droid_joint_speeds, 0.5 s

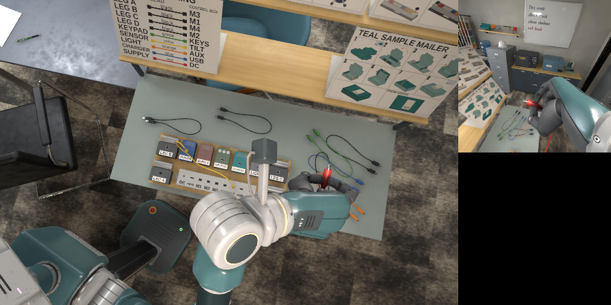R joints 155 40 -117 62 -106 94 -93, 569 -399 1663, 57 -4 -82, 23 -95 20, 0, tips 17 35 106, 19 56 108, 7 45 62, -11 43 56, -22 42 51. Torso joints 849. Base. Camera 453 -284 2155, 13 9 -99, 54 -84 -1

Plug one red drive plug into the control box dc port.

[0.00, 0.00, 0.00, 0.00, 0.00, 0.00, 0.00, 1.00, 0.000, 0.000, 0.000, 0.000, 0.000, 0.000, 0.000, 0.000, 0.000, 0.000, 0.000, 0.000, 0.000, 0.000, 0.000, 0.000, 0.000, 0.000, 0.000]
